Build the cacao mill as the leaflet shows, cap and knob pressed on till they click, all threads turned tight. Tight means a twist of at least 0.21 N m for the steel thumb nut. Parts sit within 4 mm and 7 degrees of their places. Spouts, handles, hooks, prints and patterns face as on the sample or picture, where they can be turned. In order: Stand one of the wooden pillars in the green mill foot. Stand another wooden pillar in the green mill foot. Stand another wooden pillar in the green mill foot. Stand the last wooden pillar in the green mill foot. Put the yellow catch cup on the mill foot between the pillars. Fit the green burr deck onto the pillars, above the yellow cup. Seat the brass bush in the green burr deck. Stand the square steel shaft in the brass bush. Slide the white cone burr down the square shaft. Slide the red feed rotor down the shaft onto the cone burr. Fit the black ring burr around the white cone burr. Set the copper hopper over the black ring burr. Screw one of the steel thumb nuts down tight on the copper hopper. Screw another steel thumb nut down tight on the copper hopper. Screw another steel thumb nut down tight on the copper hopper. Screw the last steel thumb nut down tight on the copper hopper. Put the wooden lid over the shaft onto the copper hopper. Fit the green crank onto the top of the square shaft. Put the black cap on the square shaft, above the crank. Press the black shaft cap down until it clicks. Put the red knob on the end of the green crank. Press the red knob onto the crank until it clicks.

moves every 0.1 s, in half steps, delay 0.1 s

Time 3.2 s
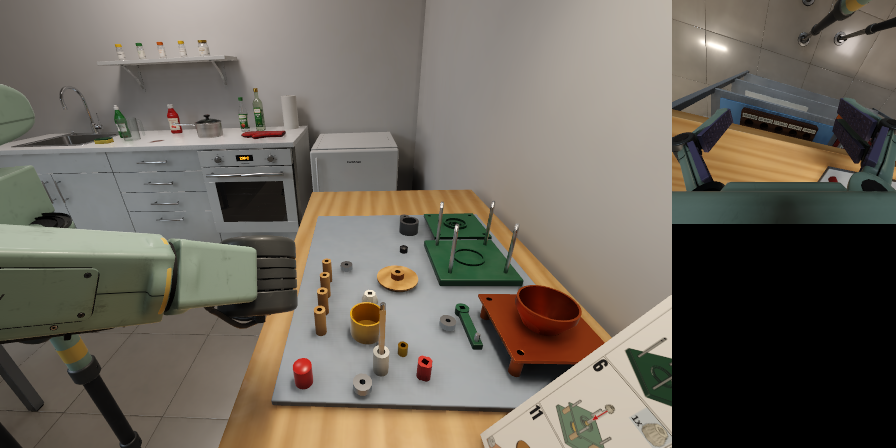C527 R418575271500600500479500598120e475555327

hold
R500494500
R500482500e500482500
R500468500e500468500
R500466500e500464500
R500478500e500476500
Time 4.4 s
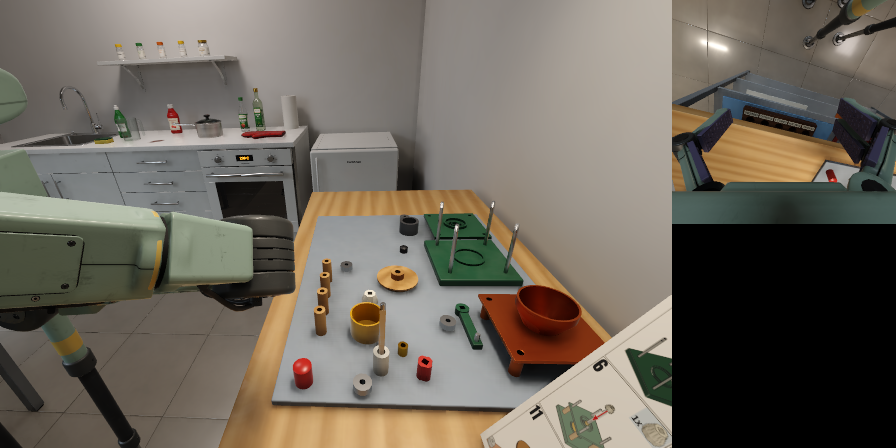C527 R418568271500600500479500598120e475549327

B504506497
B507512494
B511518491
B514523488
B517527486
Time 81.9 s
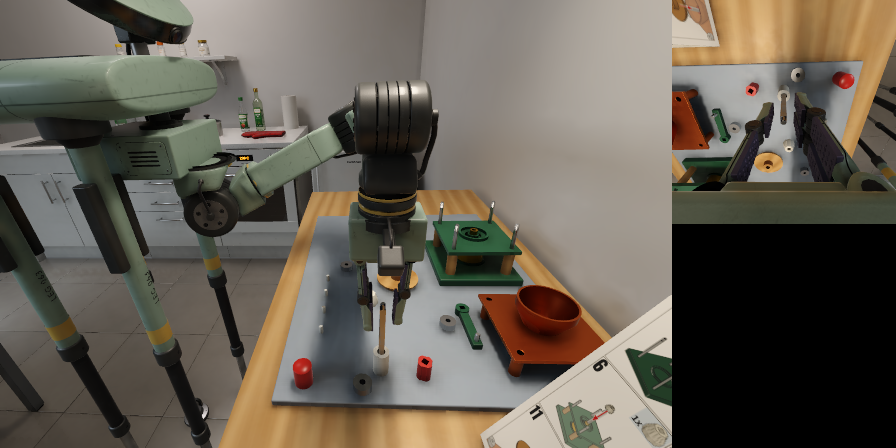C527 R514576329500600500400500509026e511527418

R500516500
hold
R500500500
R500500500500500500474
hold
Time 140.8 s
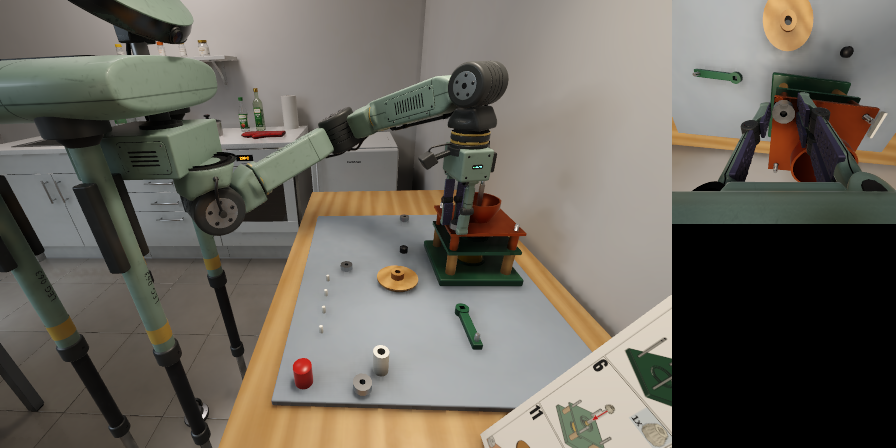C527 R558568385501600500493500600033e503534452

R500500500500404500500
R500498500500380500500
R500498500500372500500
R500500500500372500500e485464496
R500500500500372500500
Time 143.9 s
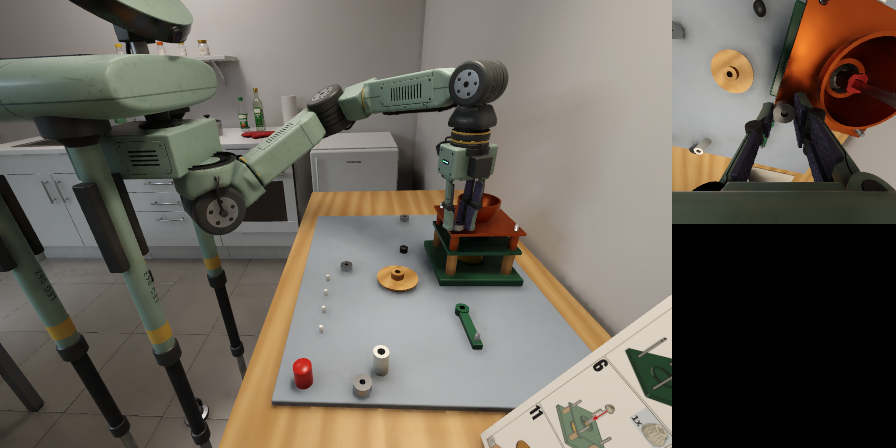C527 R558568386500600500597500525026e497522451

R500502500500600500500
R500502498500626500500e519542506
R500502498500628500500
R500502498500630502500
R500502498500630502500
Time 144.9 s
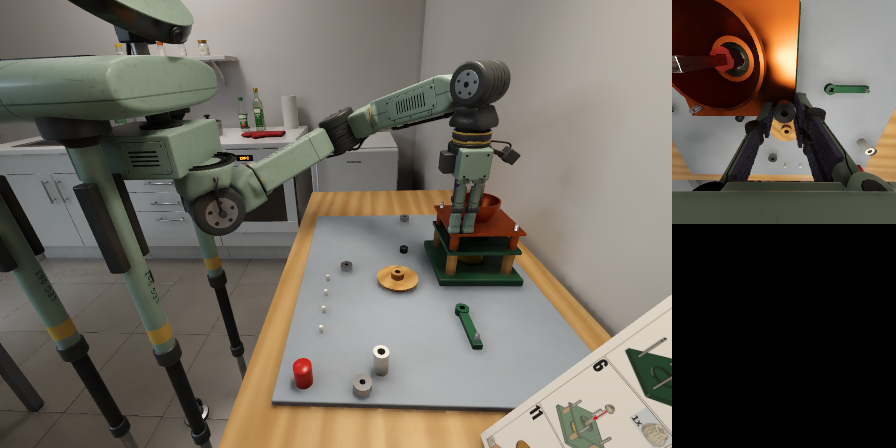C527 R559568385500600500463500407026e504534452

R498502500500630502500e498496500
R498502500500630500500
R498502500500626500500
R498502500500630500500e498500502
R498502500502628500500
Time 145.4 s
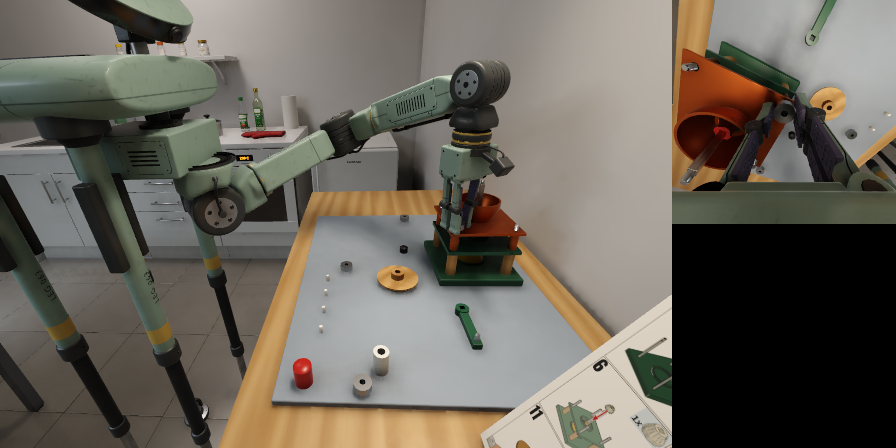C527 R559568385500600500402500482026e504535451

R498502502502628500500e496492500
R498502502500628500500e496494502
R498502502500628500500
R498502502500630500500e500500502
R500502502500624500500e498498502
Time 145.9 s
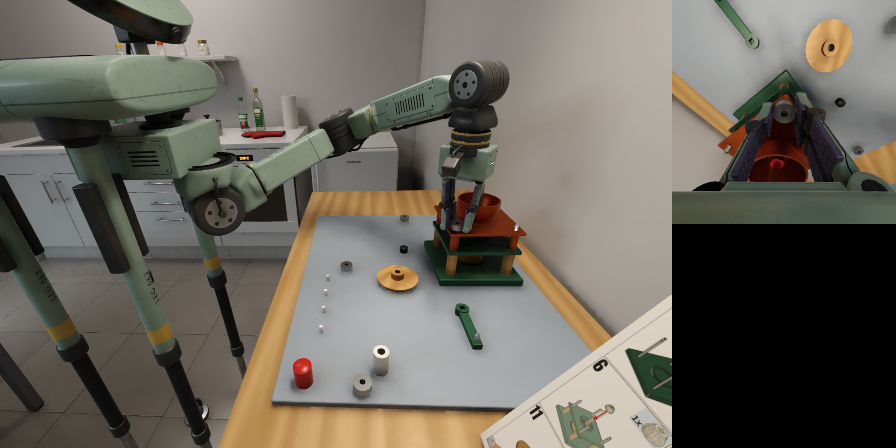C527 R558568385500600500451500587026e504535452

R500502502500618500510
R500502502500578500507
R500502500500534500500
hold
R500498500500492500500
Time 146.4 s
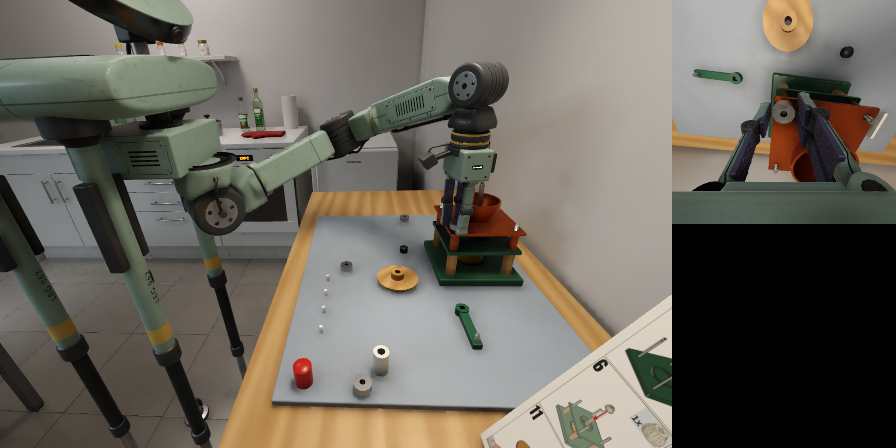C527 R558568385500600500495500600033e504536452

R500498500500450500500
R500500500500404500500
R500500500500378500500
R500500502500374500500
R502500500500374500500
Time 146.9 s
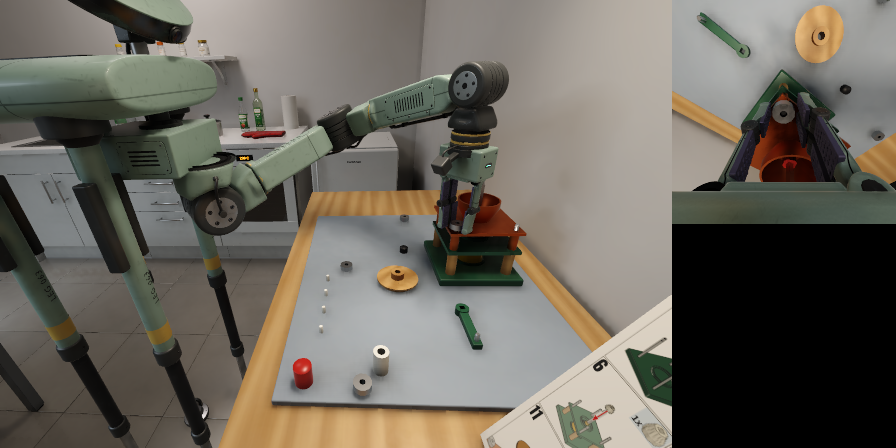C527 R558568385500600500426500568033e502531452

R500500500500374500500
R500500500500374500500
R500498500500372500500e492482497
R502500502500374500500
R500500500500370500500e500498500
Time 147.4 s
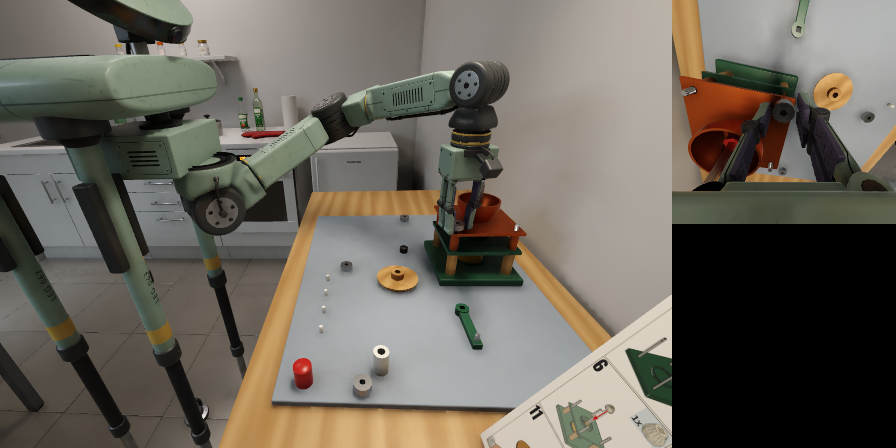C527 R559568385500600500407500463033e499525451

R500500502500374500500e500502502
R500500500500376500500e502506502
R500500500500376500500e500502500
R500500500500372500500e498496500
R500500500500372500500e498500502
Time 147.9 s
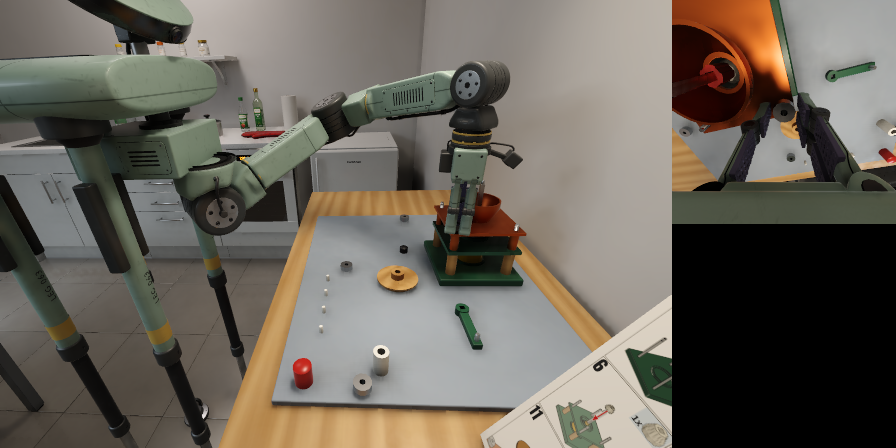C527 R558568385499600500491500400033e499525451

R500500500500372500500e498500502
R500500500500372500500e502504502
R500500500500372500500e500500502
R500500500500372500500e502504502
R498500500500370500500
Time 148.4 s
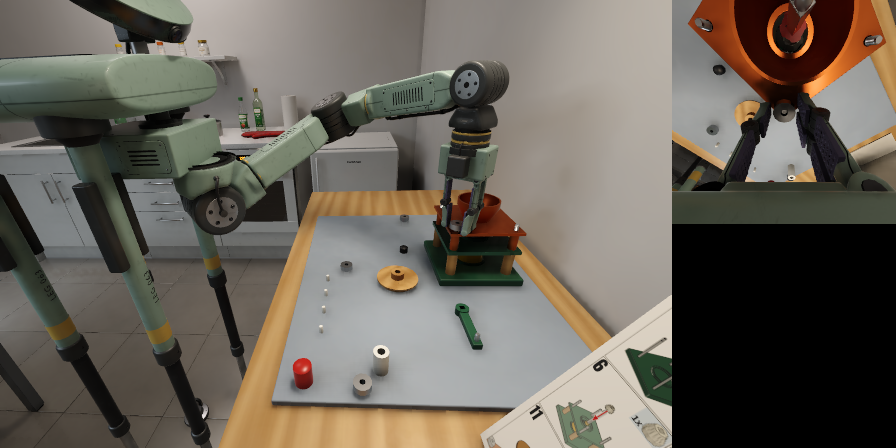C527 R559568385500600499586500448033e499526452

R498500500500372500500e498498500
R500500500500382500484e500500498
R500502500500424500500
R500500500500468500500
hold
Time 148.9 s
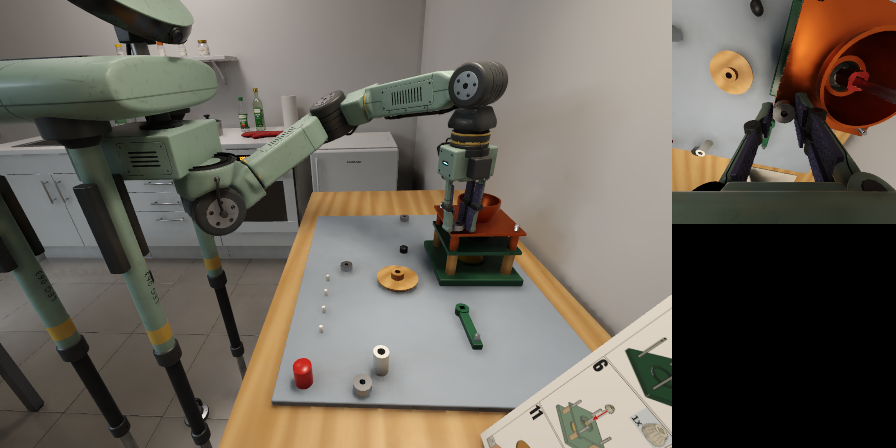C527 R558568385500600500597500525027e499525452

hold
hold
hold
hold
R500498500500550500500
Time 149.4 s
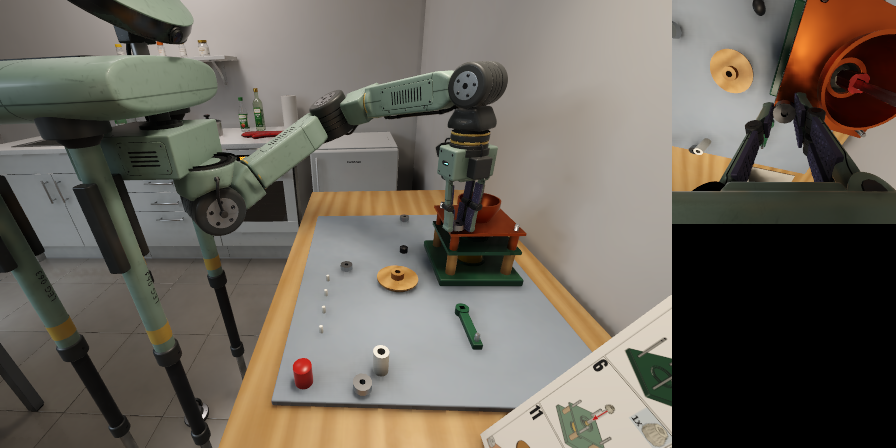C527 R558568385500600499597500525026e499525452

R500498500500600500500
R500498500500624500500
R500498500500628500500
R500498500500624500500
R500498500500628500500
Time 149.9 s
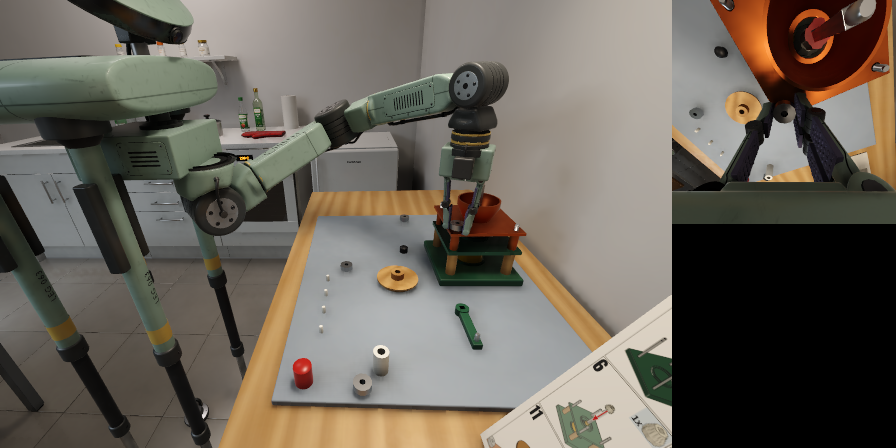C527 R559569386500600500566500425026e502531452

R500498500500628500500e516532498
R498498500500626500500e508510497
R498498500500628500500
R498498500500628500500e500498498
R498498500500626500500e498492498
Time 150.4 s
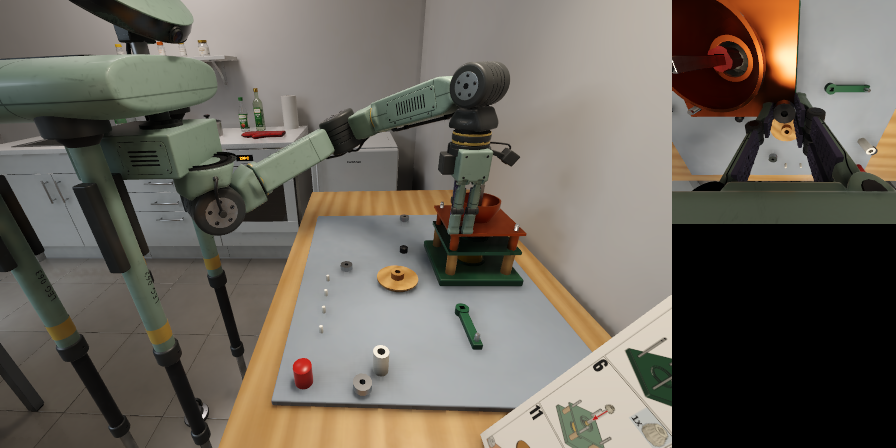C527 R559569385500600500472500404026e504535452

R498498500500626500500
R498498500500630500500e500500500
R498498500500626500500e498494500
R498498500500626500500
R498498500500628500500e500498500
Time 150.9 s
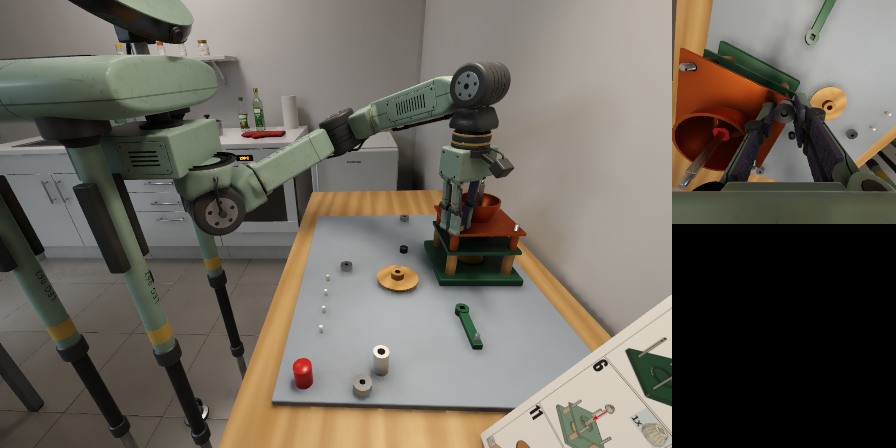C527 R559569385500600500402500483026e504535452

R498498500500628500500e498496500
R498498500500628500500
R498498500500628500500e498500502
R498498502500628500500e496496502
R498498502500626500500
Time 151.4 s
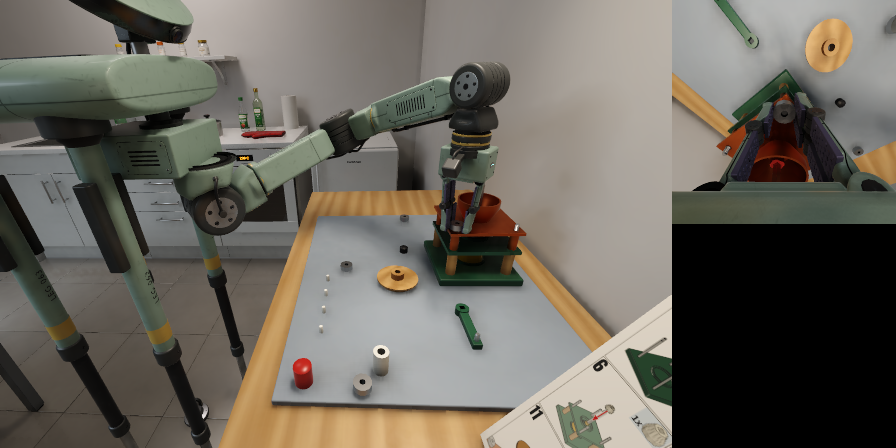C527 R559569385500600500450500587026e504535452

R498498502500620500510e496494502
R498498502500578500508
R498498500500532500500
R500498498
R502502500500492500500
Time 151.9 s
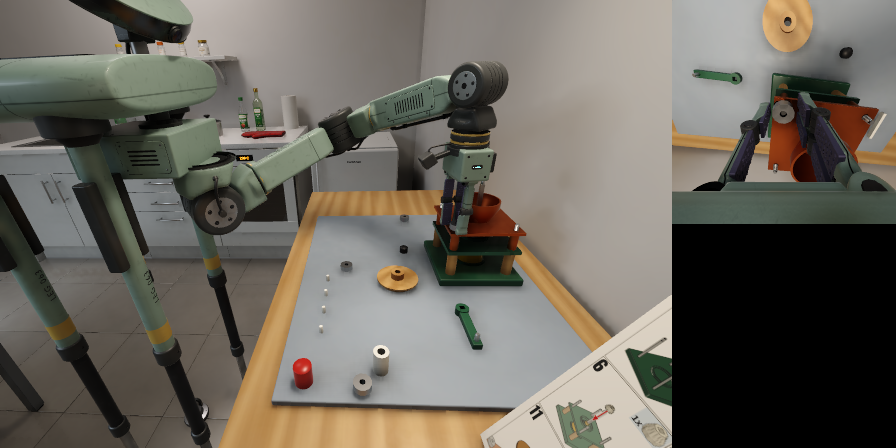C527 R558568385500600500494500600034e503534452

R500502500500450500500
R500500500500404500500
R500498500500378500500e484464498
R500500500500372500500
R500498500500372500500
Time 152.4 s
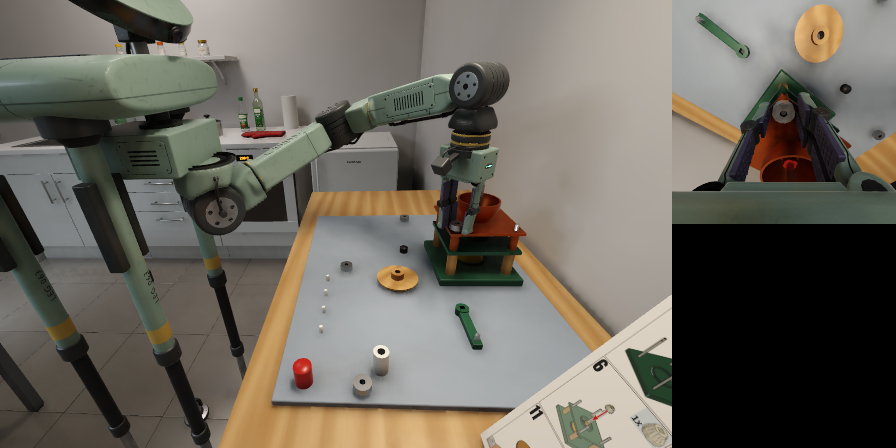C527 R558569385500600500427500568034e501528452

R500498500500372500500
R502500502500374500500e496492498
R502500500500374498500e502502500
R500500500500370500500e504510502
R500500500500372500500
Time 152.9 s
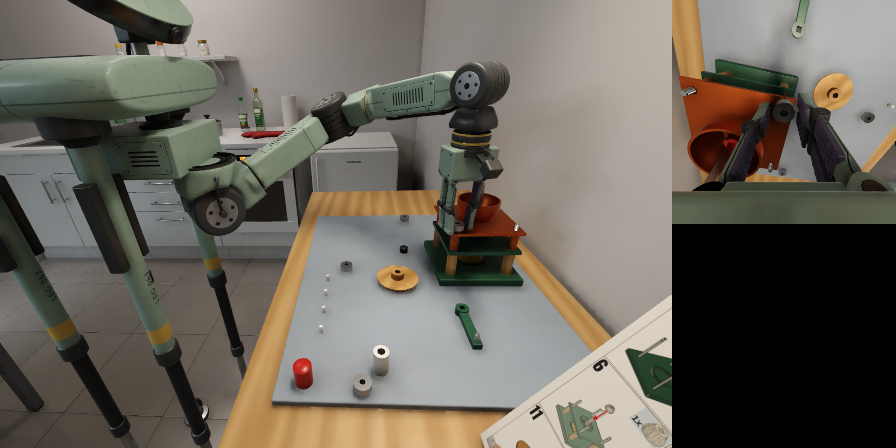C527 R558568385500600500412500453034e499526451

R500500500500374500500e502504502
R500498502500374500500
R500500500500374500500e504508502
R500500502500374500500
R500500500500372500500e502506502
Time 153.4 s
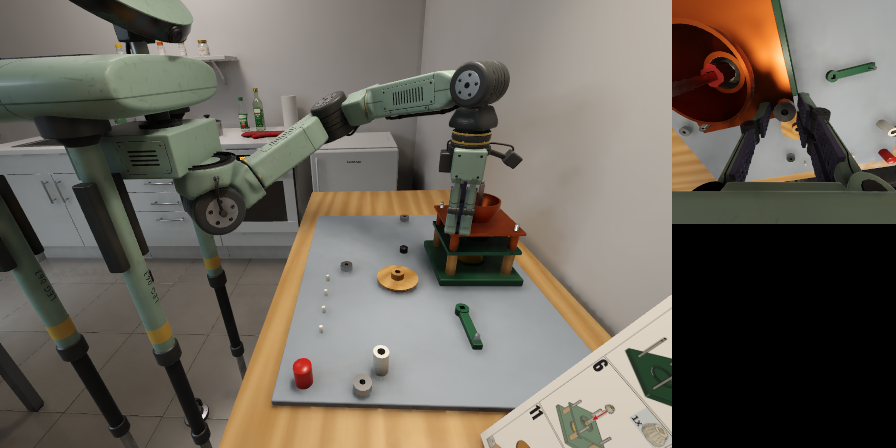C527 R559568385499600500491500400034e499526451

R500500500500372500500e498496500
R498500498500374500500e502506502
R500500500500372500500e498498500
R500500500500374500500e498498500
R500500500500372500500e500498500
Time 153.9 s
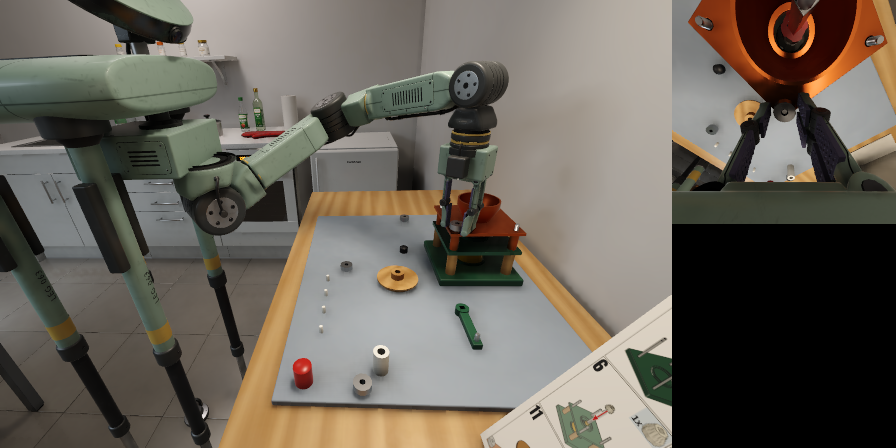C527 R559568385500600499586500448034e499525452

R498500500500372500500
R500500500500382500483
R500498500500424500500
R500498500500468500500
hold
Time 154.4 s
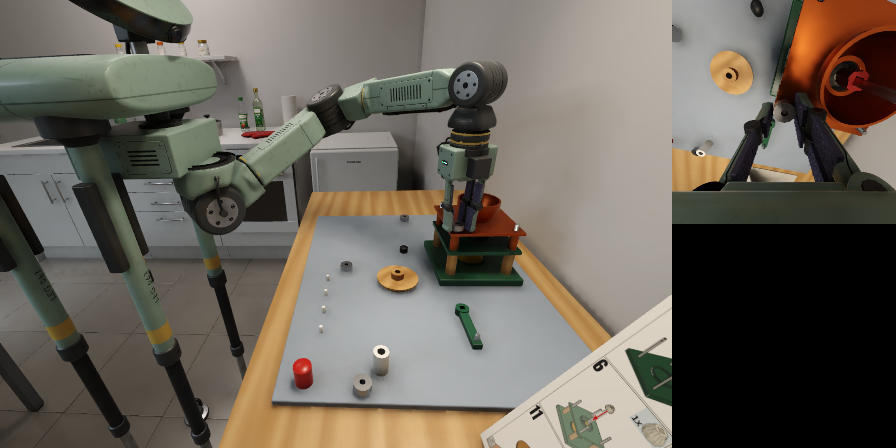C527 R558568385501600500597500525027e497521451

hold
hold
hold
hold
R500500500500550500500
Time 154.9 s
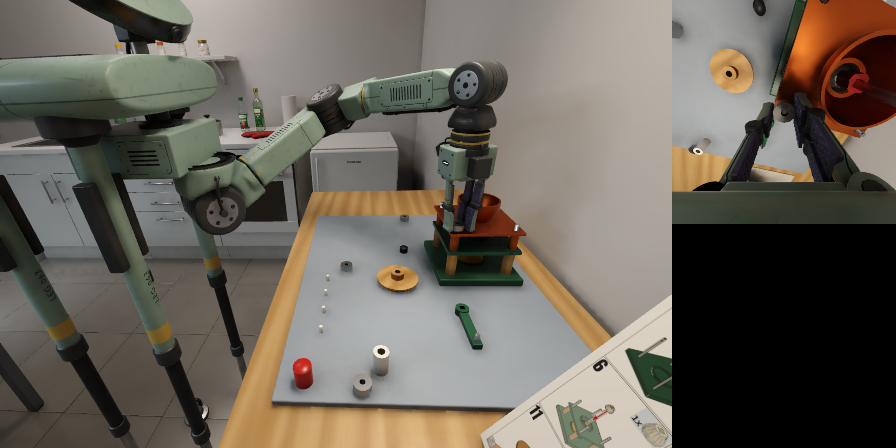C527 R558568385500600500597500525026e497521451

R500500500500600500500
R500500502500624500500e519540506
R500500500500626500500
R500500500500630500500
R500500500500626500500
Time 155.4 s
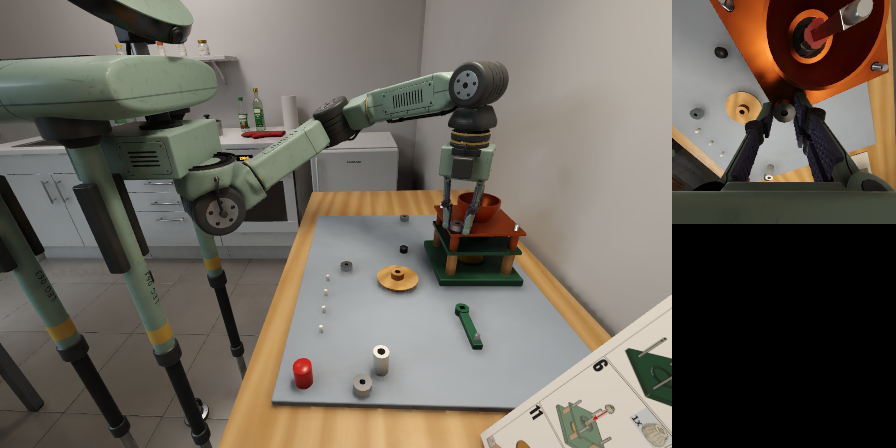C527 R559568386500600500565500424026e501530452

R500500500500628500500
R500500500500626500500
R498500500500626500500
R498500500500626500500e504502498
R498500500500626500500
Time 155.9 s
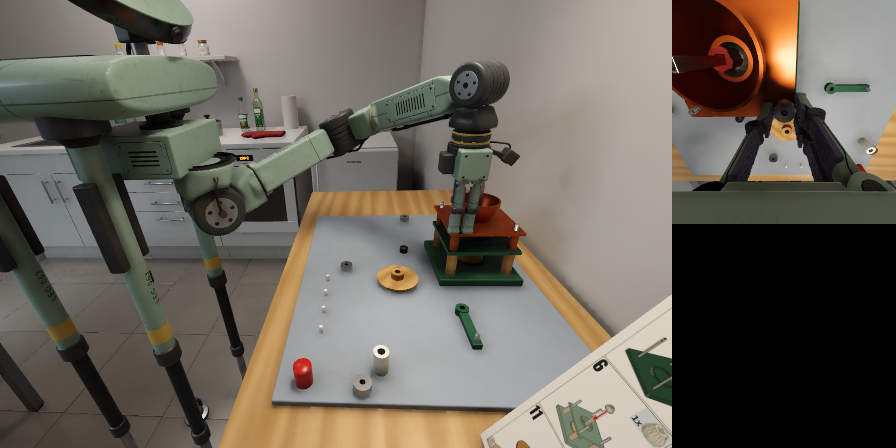C527 R559568385500600500471500404026e504535452

R498500500502628500500e500496498
R498500500502628500500e500496498
R498500500502626500500
R498500500500628500500e498494500
R498500500500624500500
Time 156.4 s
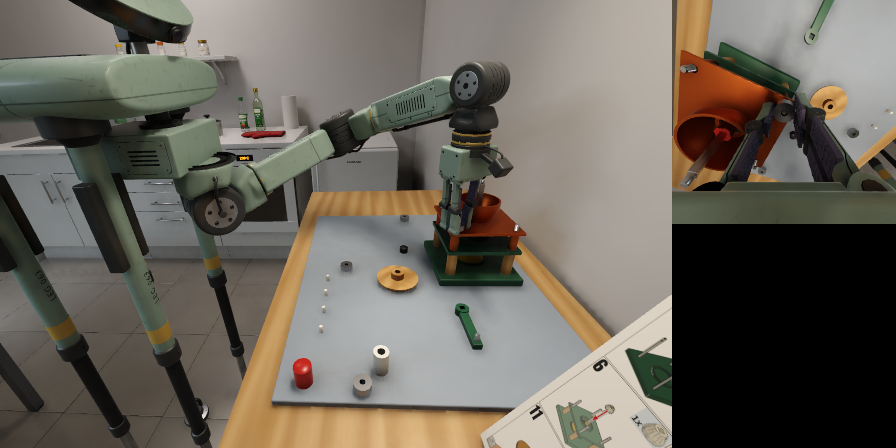C527 R559568385500600500400500495026e504535452

R498500502500628500500e502504500
R498500502502626500500e496494500
R498500502502628500500
R498500502500624500500e500502502
R498500502500616500500e496492502
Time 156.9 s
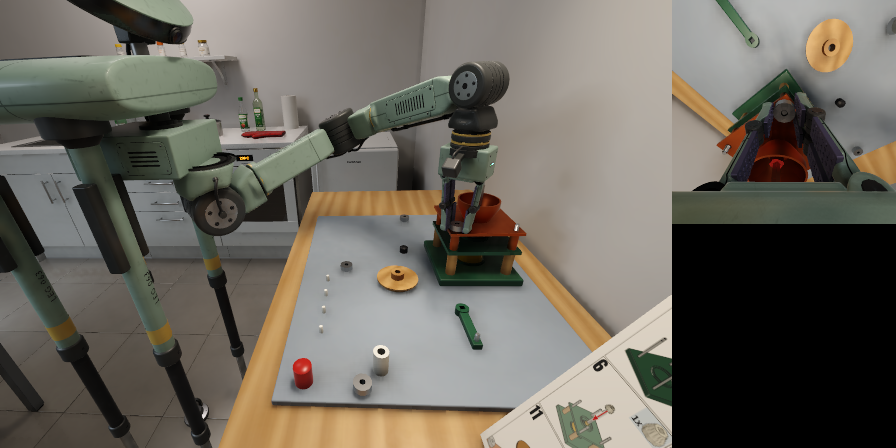C527 R559568385500600500450500587026e504535452

R498500502500602500500
R498500502500586500500
R498500502500574500500
R498500502500564500500e500500500
R498500502502552500500e492482501
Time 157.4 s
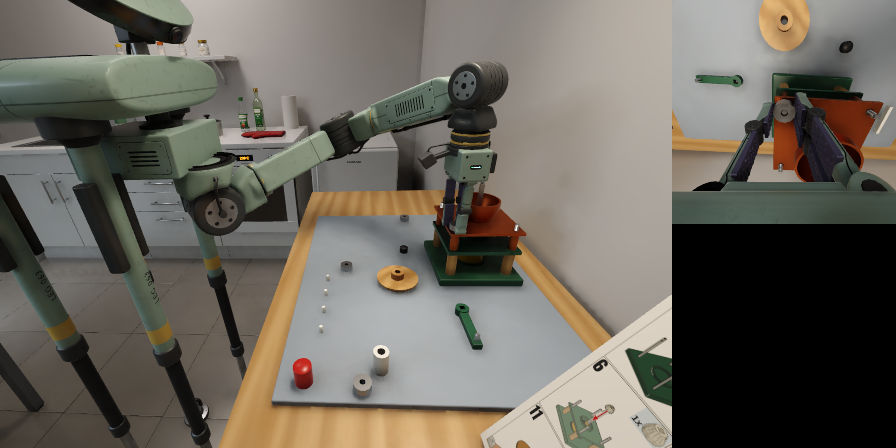C527 R558568385501600499511500599026e504536452

R500500502502532500500
hold
hold
R500500500500502500500
R500500500500502500510
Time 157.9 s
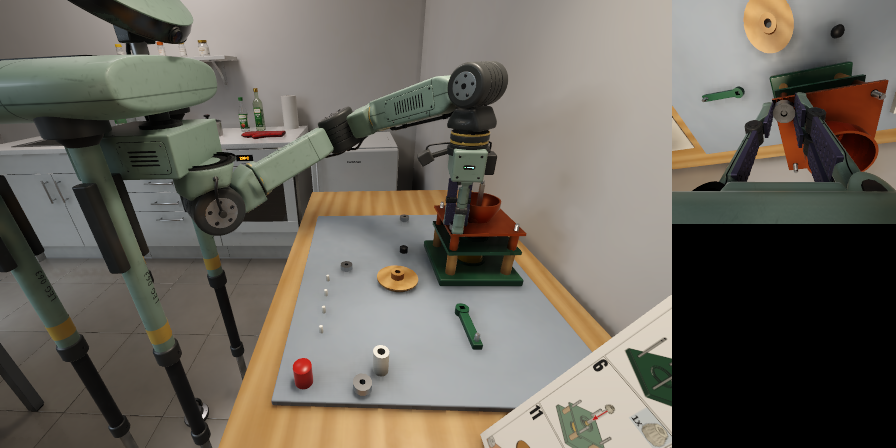C527 R558569385501600500524500597026e503534452

R500500500500502500507
hold
hold
R500498500
R500486500
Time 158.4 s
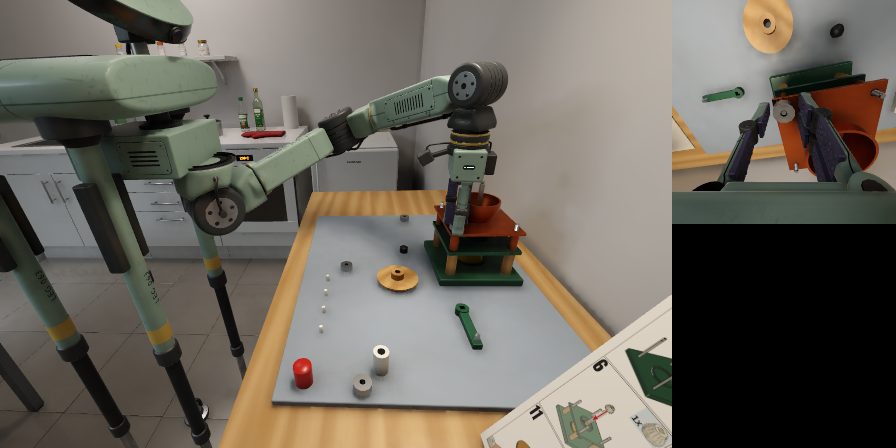C527 R558568385501600500525500597037e503534452

R500468500
R496448500
R492440501500496500500
R482458504500476500500e484468500
R469488508500452500509e476474519
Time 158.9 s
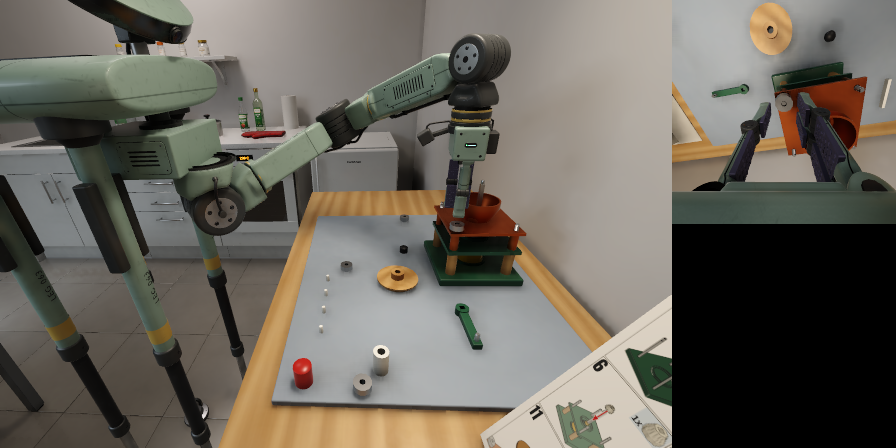C527 R557557386501600500519500598033e501528450

R445522513500428500500e465484542
R425542517500410500500e453486558
R424546517500398502500
R433538514498392502500e463498545
R435538514498390502500e469510544
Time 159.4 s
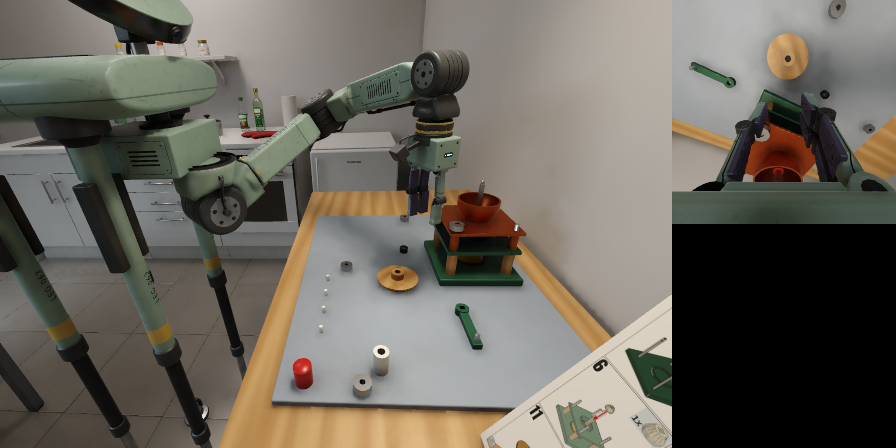C527 R540565389501600501444500583042e491524462

R427542517500390500500e469520546
R424544517500388500500e461510545
R423544515500390500500e463512543
R425544515498390502500e465518541
R424546517498390502500e462516539
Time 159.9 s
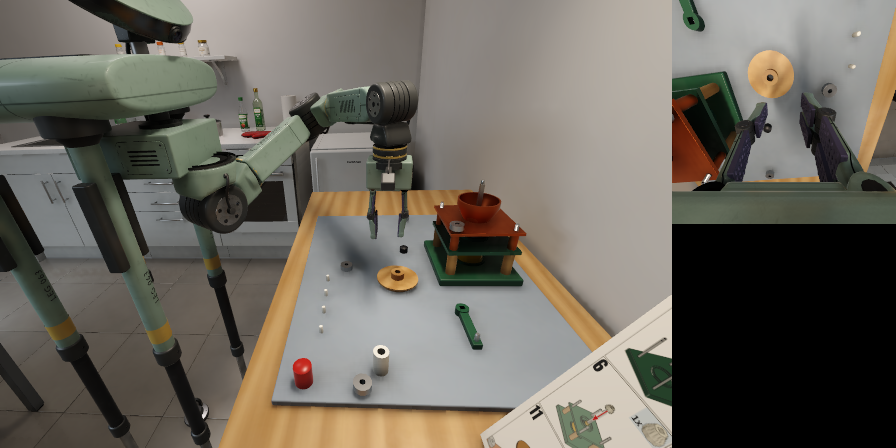C527 R521577393501600501400501500042e482528474

R425544517498390502500e464520537
R427542515500394502500e462512535
R441536513500408502500e475522527
R457528509500426500500e480514519
R472526505500456500500
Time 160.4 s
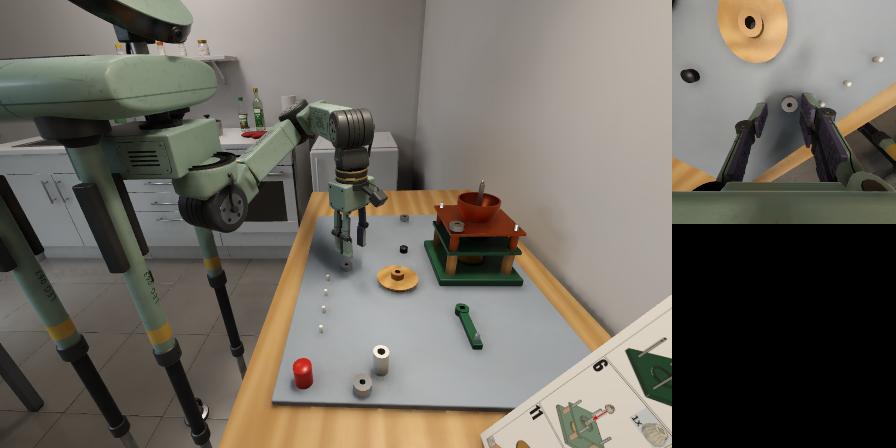C527 R505587397500600500434500425042e473532481

R484526504
R492518501500498502500
R498506500
hold
hold
hold
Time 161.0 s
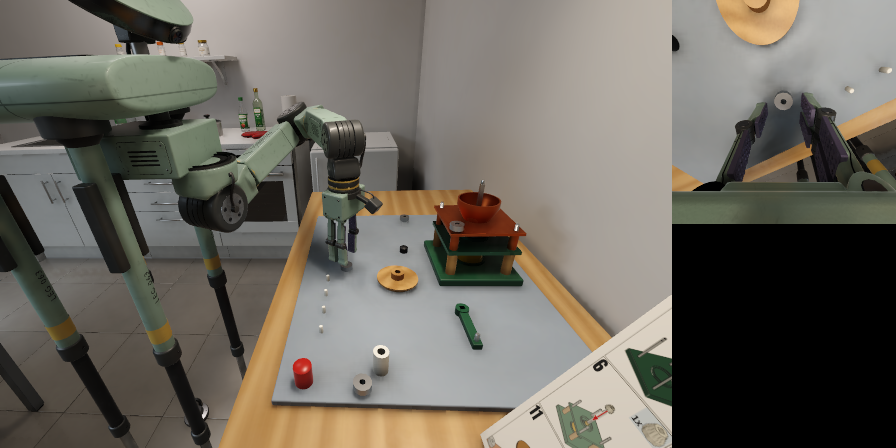C527 R503590397500600500439500420042e472533482

hold
hold
R502500500
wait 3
R500518500
R502536500
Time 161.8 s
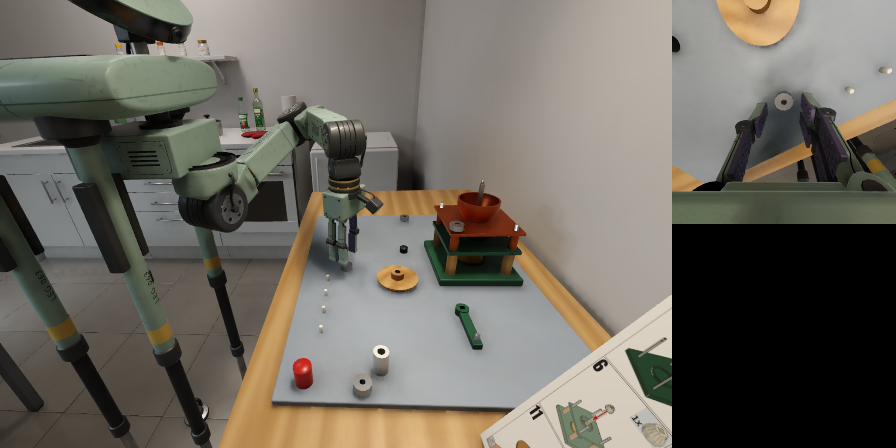C527 R503592397499600500440500420042e473533482

R502544500
R502538500
R500522500
hold
hold
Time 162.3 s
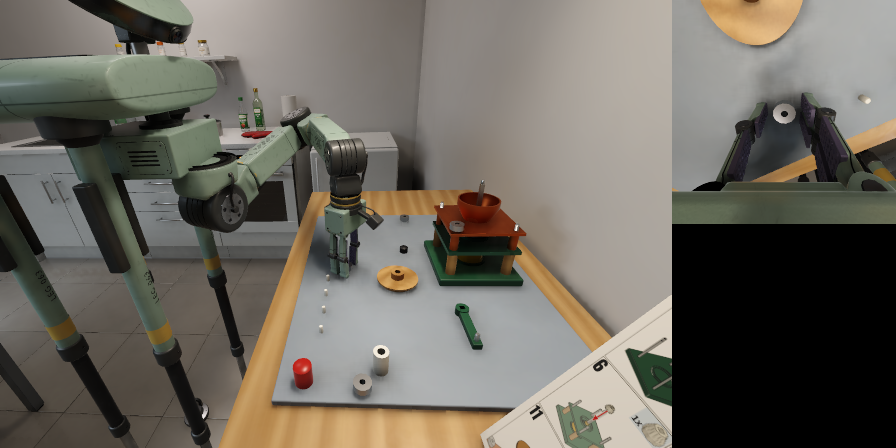C527 R503599397500600500439500420043e474536483

R500500500500500500476
hold
hold
hold
hold
hold
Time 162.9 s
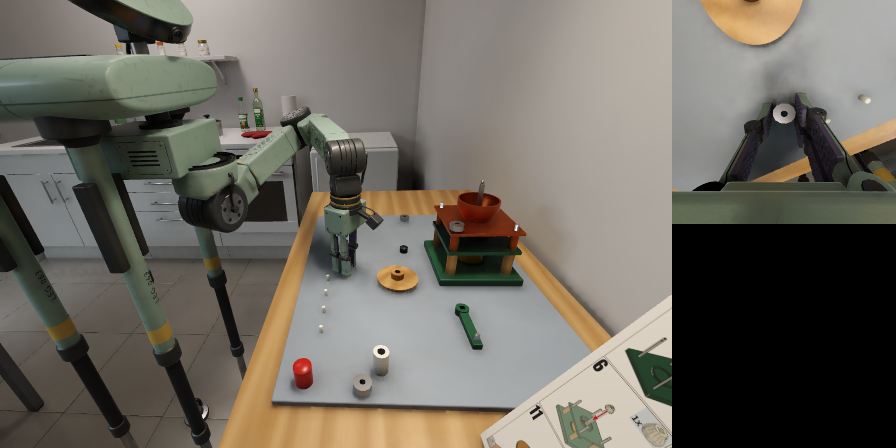C527 R503599397499600500439500420027e474536483

hold
hold
R500500500500500500490
hold
hold
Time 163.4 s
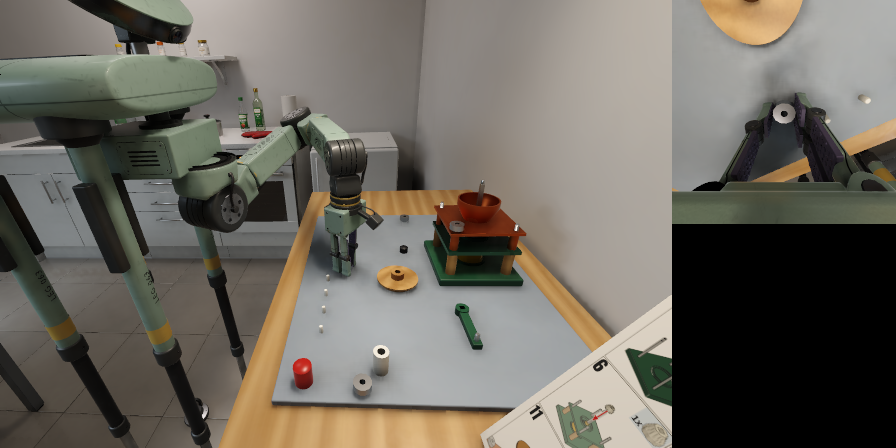C527 R503599397499600500439500420026e474536483

hold
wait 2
R502484502
R506468503500496500500
R519456506500484500500
R533454508500464500500e495480495
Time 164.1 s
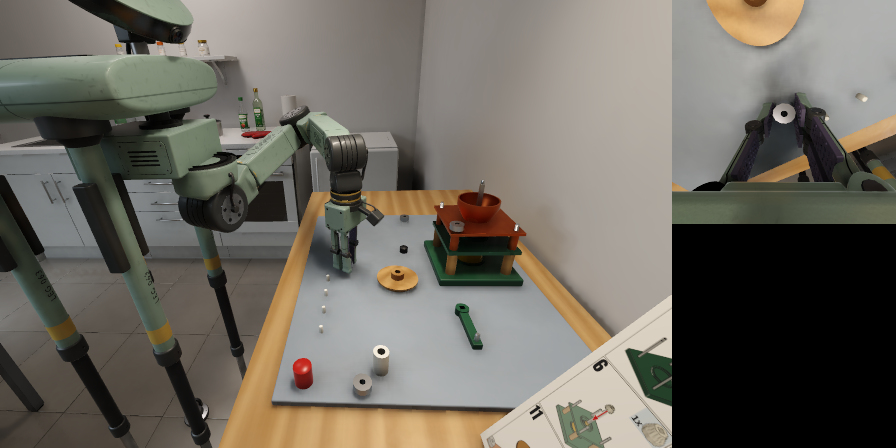C527 R504595398500600500441500419026e473534482

R550452512500434500500e503490496
R561452519500408500500e507488489
R571450522500394500500e511488489
R575450523502394500500e512480482
R579448523502392498500e518484480
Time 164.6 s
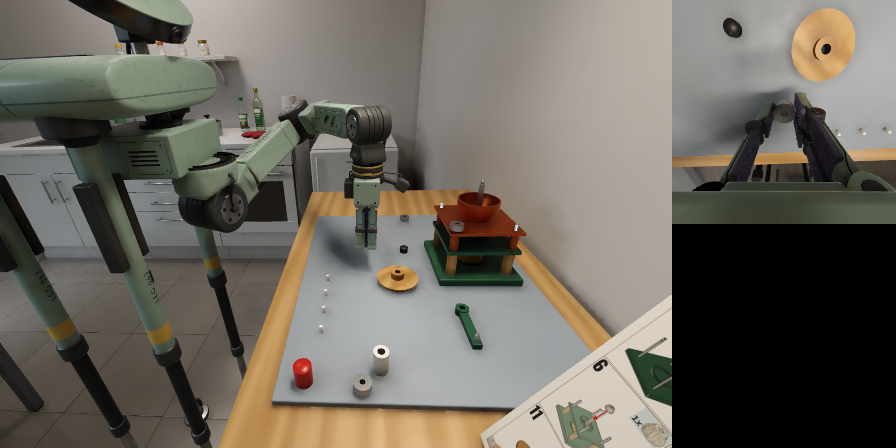C527 R521581403499600500516500401026e475530480

R581448522502392498500e517480478
R581446524500392498500e523484475
R581446524500392500500e520472469
R580446525502392498500e526482469
R579448523502392498500e528478464
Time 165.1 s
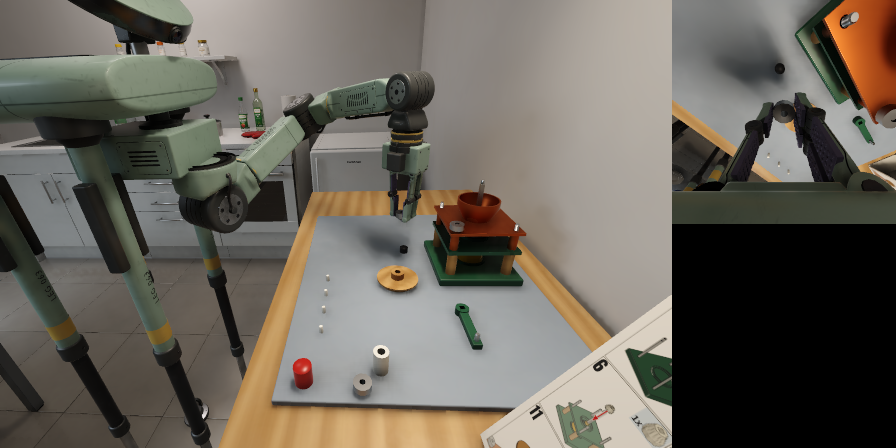C527 R542567409499600499590500457026e480525473

R575460521502400498500e524474463
R571472520500406500500
R558486517500416498500e521490471
R546498513502428498500e522508483
R529512509502456498500e517516494
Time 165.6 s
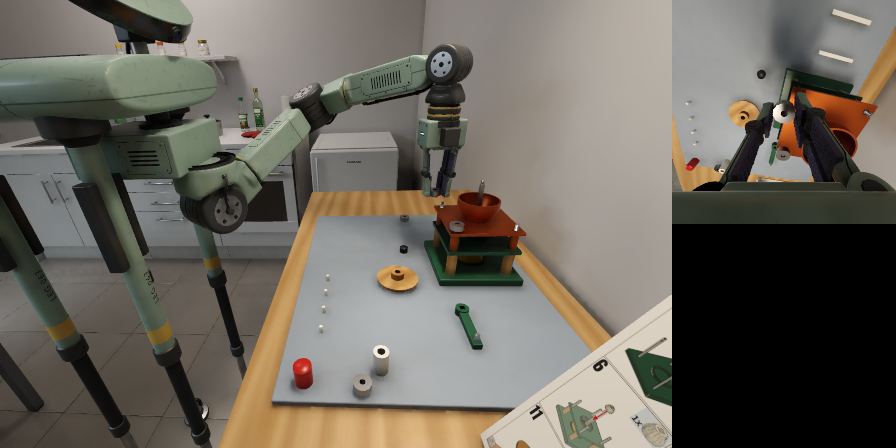C527 R557560413500600499596500529026e487522465

R517518504
R506516503500498500500
hold
hold
hold
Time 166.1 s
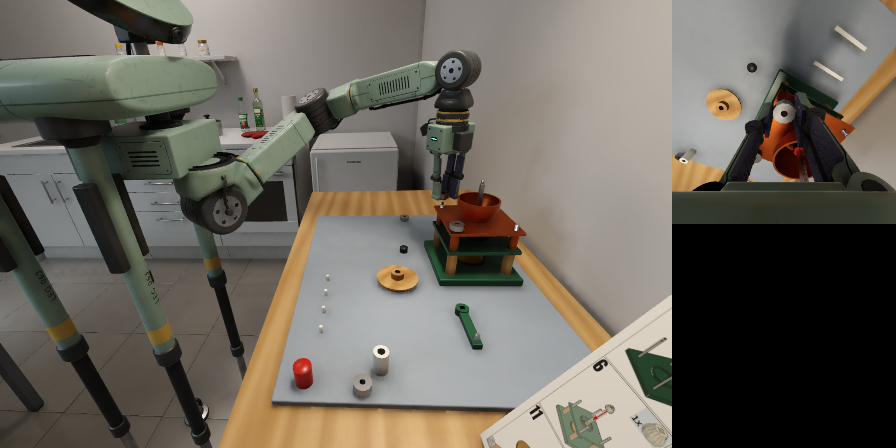C527 R560563414500600500591500541026e488524465

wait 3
R500506500500494500500
R500512502500490500500
R500516502
R500516500
R500516500
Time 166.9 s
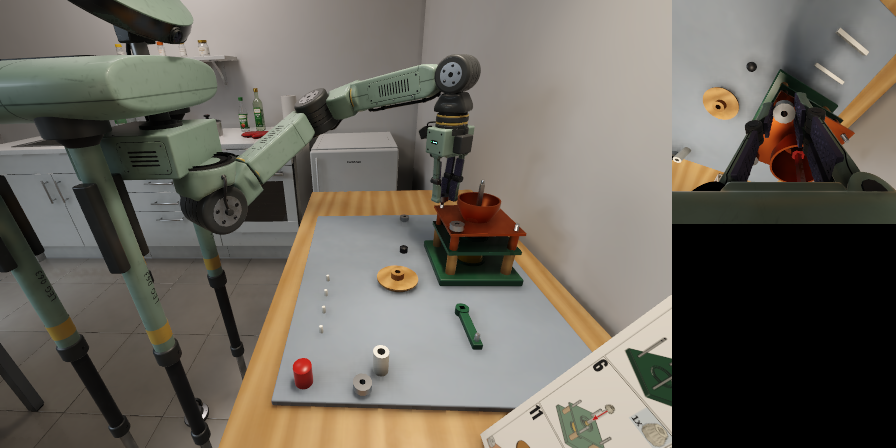C527 R560566414500600500589500545026e488524465

R500514500
R500510500
R500504500
hold
hold
R500502500500550500500
